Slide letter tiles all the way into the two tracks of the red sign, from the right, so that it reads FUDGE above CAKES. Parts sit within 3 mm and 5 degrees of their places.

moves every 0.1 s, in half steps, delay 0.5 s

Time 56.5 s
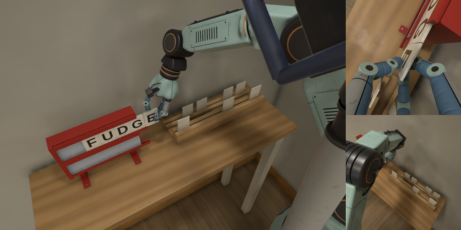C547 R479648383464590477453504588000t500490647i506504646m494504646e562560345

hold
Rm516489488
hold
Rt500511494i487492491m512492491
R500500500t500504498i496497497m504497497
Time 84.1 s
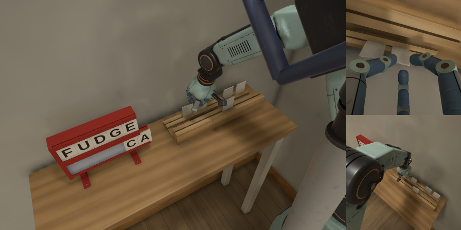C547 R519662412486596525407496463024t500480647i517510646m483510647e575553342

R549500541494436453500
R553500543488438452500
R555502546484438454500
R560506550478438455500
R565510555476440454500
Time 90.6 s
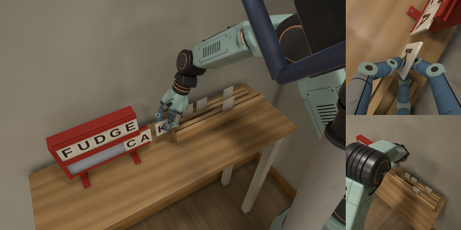C547 R486667387461589477451501587000t500490646i506504646m494504646e561563351

R493500495502502500500
R485500490
R481500489
R479502489
R477504489
R474504486
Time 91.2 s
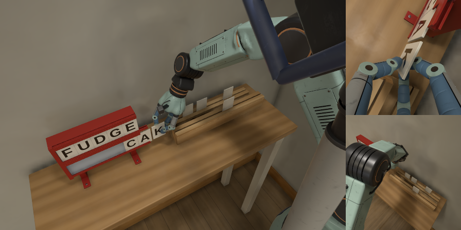C547 R484668386460589476452502588000t500490646i506504646m494504646e561564351

R472504486502500498500t501517490
R474502486
R478502487
R481502489
R487502492
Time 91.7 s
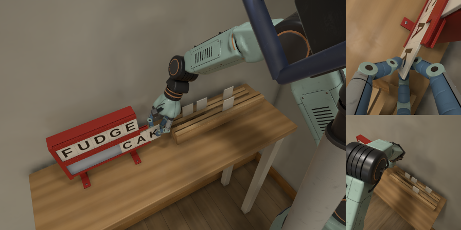C547 R479669383460589477453502588000t500490646i506504646m494504646e558565350

hold
hold
hold
R500500500t500509495i494493495m507494495
Rt500501500i499500500m501500500
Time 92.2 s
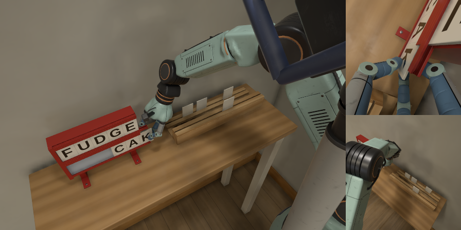C547 R473669380461589478453501588000t500490646i506504646m494504646e555566349

Rt500498500i502501500m498501500
R500500500t500496500i504502500m497502500
R500500502t500493500i507503500m494503500
Rt500494499i508503500m493502500
R502500502t500497499i505502500
R503500504t500497500i506503501m494502501
R507498507i506503501
R517498510i504502500
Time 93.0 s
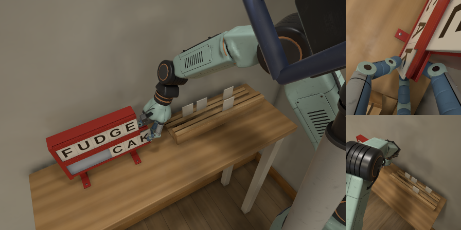C547 R472669380461589478453501588007t500487647i509506646m492506646e555566349

R536496519504498501500i501500500
R552492531510490501500
R569482541524474501500
R578472549540458501500
R575466546548446500500
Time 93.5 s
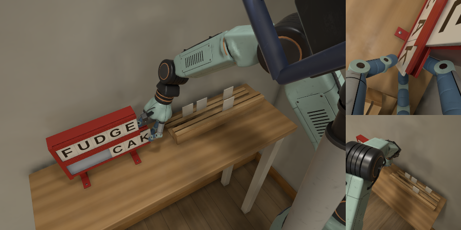C547 R474669381461589478453501588023t500480647i517510647m484509647e556566349

R565466543551442497500
R555470540549440492500
R550472537550438488500
R548472535548438484500
R544474532543440479500
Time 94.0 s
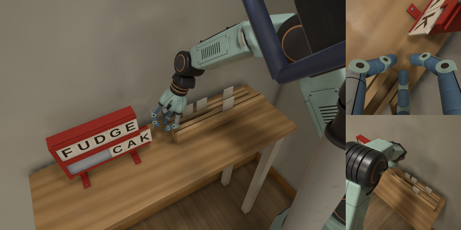C547 R490664391463592489434482573024t500480647i517510647m483509647e567558346

R544474534540436473500
R542476536536436470500
R542478536530436468500
R542480534527436463500
R540480534521436460500
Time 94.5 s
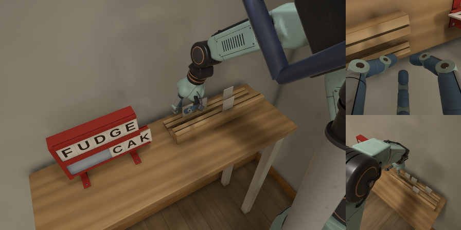C547 R505656402471595513406470513024t500480647i517510647m483509647e575552339

R540482535517436460500
R541486538512436457500
R543490538506436454500
R543492540500436454500
R545498542494436453500
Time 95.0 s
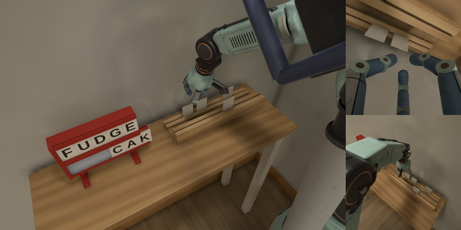C547 R517650412487595528413503450024t500480647i517510647m483509647e577550338

R547506544488438452500
R546516546484440452500
R546532548480440453500
R544548546475442456500
R539564539475448462500
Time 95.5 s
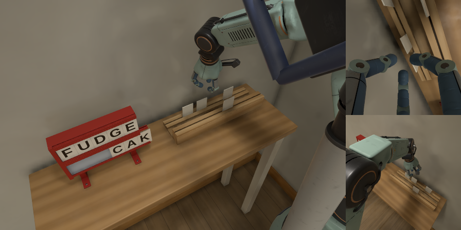C547 R529646422508595531464532412024t500480647i517510647m483509647e575553342

R532572532478456469500
R519558521487472478500
R509538511493486489500
R503520504497494496500
hold
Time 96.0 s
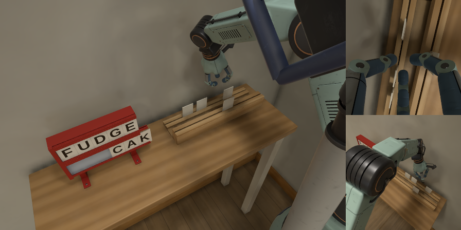C547 R543654435532592524528515405024t500480647i517510647m483509647e568564356

hold
hold
R504518503
R509536505
R515550508
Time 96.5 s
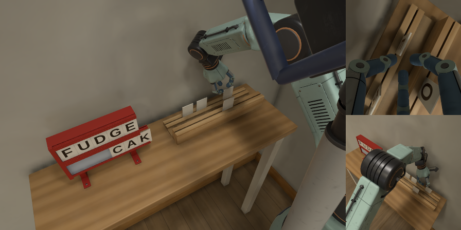C547 R547666439541589521546500411024t500480647i517510647m483509647e565570362

R517552508t500505500i496498500m505498500
R515548508
R513538510t500505500i495497500m505497500
R509526507t500505500i495497500m505497500
R505516505t500505500i495497500m505497500
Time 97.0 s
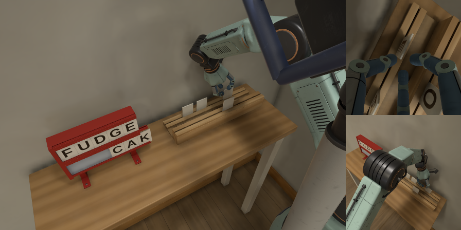C547 R549672440541589521546500411024t500480647i517510647m483509647e564572364

R502506502t500505500i495497500m505497500
Rt500501500i495497500m505497500
Ri495497499m501499499
Rt500502499i498498499m503498499
Rt500509496i493495495m509494494
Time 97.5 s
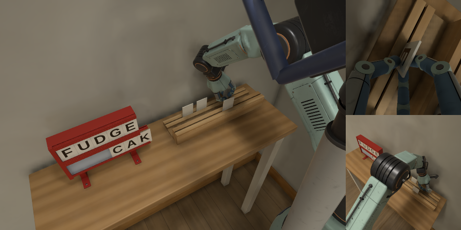C547 R552682442541589521546500411009t500488647i511506647m490506647e564576368

Rt500515493i486491491m516490490
R500498500t500517491i482489487m519488486
R500484500
R498466500502500502500t500516491i483489487m517488487
R495448495505506505500
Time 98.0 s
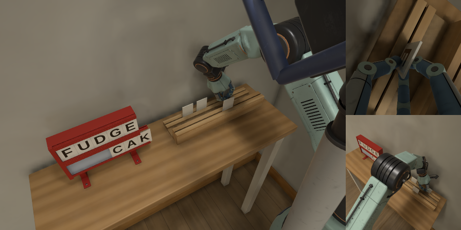C547 R552682442541589521546500411003t500489647i507505647m493505647e564576368

R488440486509516511500
R470442470517530522500
R454452454524544533500
R448464449525554540500
R452476451523558543500i484488488m516487488
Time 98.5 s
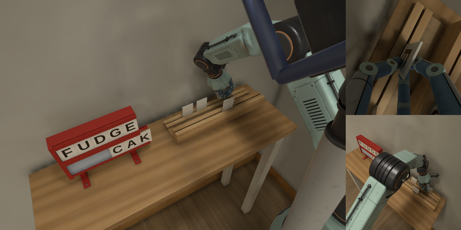C547 R551675441540589522545502411000t500490647i506504646m495504646e565573365

R455484458518560545500
R455488458514560546500
R459492460510560548500
R461492463504562547500
R460494465498564546500
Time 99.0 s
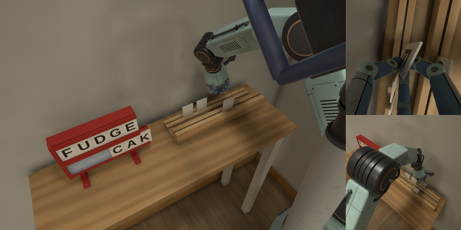C547 R539664431522593529501529404000t500490647i506504646m495504646e570560353

R462496465494562544500
R462498465488564543500
R464498467483564540500
R462498467477564537500i485488488m515486488
R460500466473562533500
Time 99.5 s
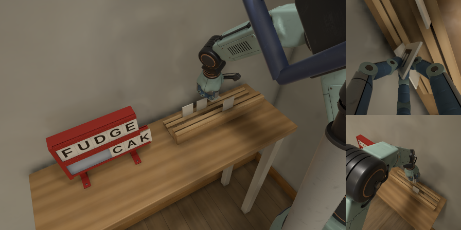C547 R527661420498595531438523425000t500490647i506504646m495504646e574554344

R460502466470562530500
R460502466464562528500
R458502466460562525500
R458504468457560521500
R456506466454560514500
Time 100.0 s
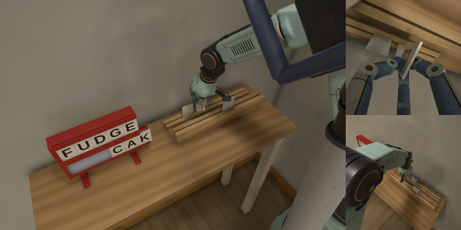C547 R516661411480595522404486475000t500490647i506504646m495504646e576553342

R452506463452558512500
R447510461451556508500
R443514458449556503500
R437518457452552500500
R437522457460544497500t500517490i486487489m514486488
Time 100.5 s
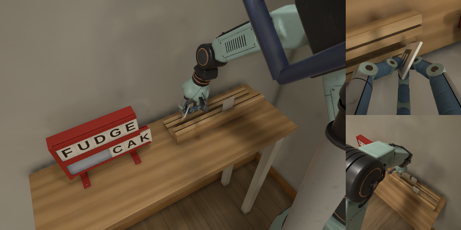C547 R505662401468595502413470540000t500490647i506504646m495504646e572555344

R452520467472528496500
R470514480484514500500
R487508492494506501500
hold
hold
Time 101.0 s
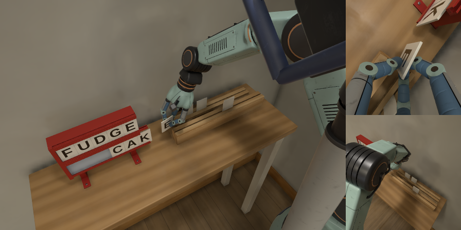C547 R489666389462590480446496584000t500490647i506504646m495504646e564562350

hold
R492500497500502500500
R485500492
R481500489
R479500489
R477502489m513485489
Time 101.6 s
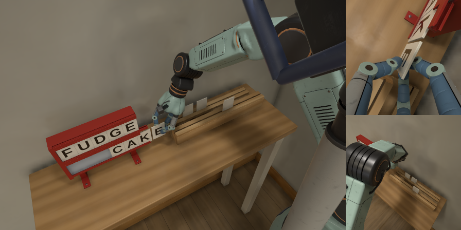C547 R484668386461589476452502588000t500490647i506504646m495504646e561564351

R476504487
R474504486500500498500
R474504486t500516491i482490487m518489487
R476502487
R479500489
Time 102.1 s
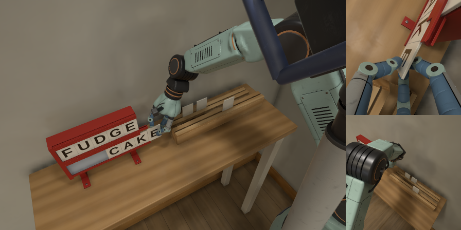C547 R479668384461589477452502588000t500490647i506504646m495504646e558565350

R487500492
hold
hold
hold
Rt500508496i491494494m509494494
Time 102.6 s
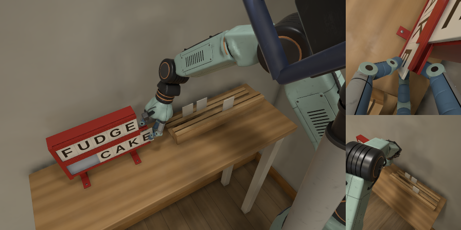C547 R473669380462589477453503588000t500490647i506504646m495504646e555566349

Rt500501500i499500500m501500500
R500498502t500498500i502501500m498501500
Rt500496500i503502500m496502500
Rt500493499i506503499m492503499
Rt500493499i506503500m493503500
R502500502t500497499
R503500504t500497500i506502500m495502500
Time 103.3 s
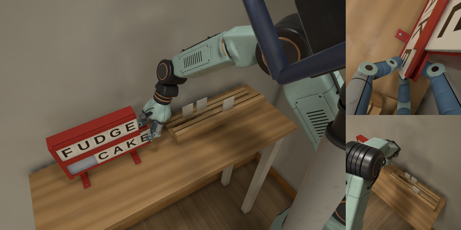C547 R472669380462589477453503588004t500489647i507506647m494506647e554566349

R509500507i506502500
R517498510i504501500m497501500
R532494518506496501500
R547490526512488502500
R550482531528470502500
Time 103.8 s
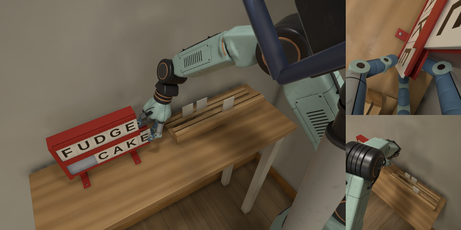C547 R473669381462589477453503588019t500481646i514509646m486509646e555566349

R546472530542454504500
R537468527550444501500
R529468524551442497500
R521470521549442492500
R520474519546442488500
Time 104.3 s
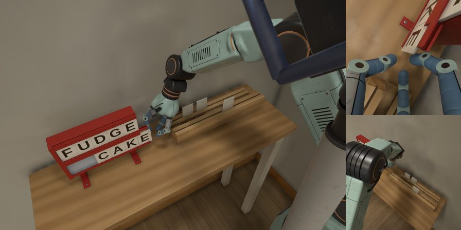C547 R482666386463591482443493582024t500480646i518510646m483510646e560563349

R518474518543440483500
R518474518541440481500
R516476518539438477500
R516476518536438472500
R515476520530438470500
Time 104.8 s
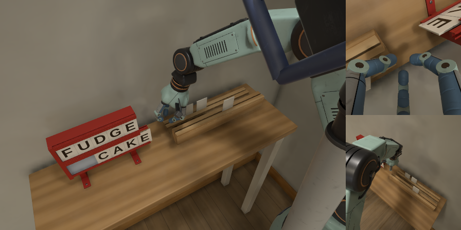C547 R490658393470595506410469531024t500480646i518510646m483510646e567555341

R515478522525436465500
R513480522521438462500
R513482522517438462500
R515484524511438459500
R514488528506438456500
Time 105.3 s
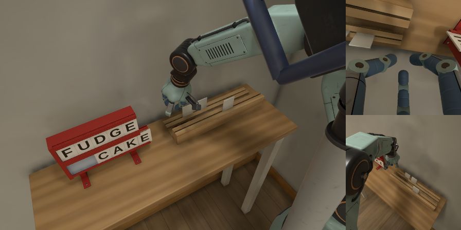C547 R495651399482595524406491467024t500480646i518510646m483510646e569553337

R512500532500438456500
R510510532496440455500
R508522527490440454500
R505534521486440454500
R502542518482440455500
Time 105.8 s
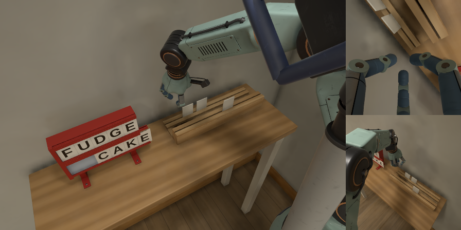C547 R499646406501595531444527421024t500480646i518510646m483510646e565555339

R498546514477442459500
R498552512475446460500
R497554510476454465500
R495546505483468476500
R496532503490480487500
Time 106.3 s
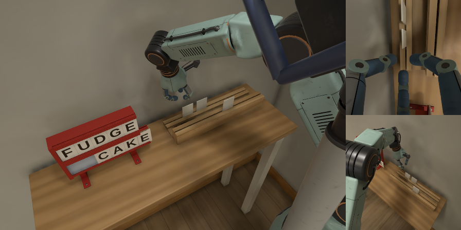C547 R502653413524593528507527404024t500480646i518510646m483510646e553566347

R500518500
R500506500498498500500
R500500500
hold
R502502500
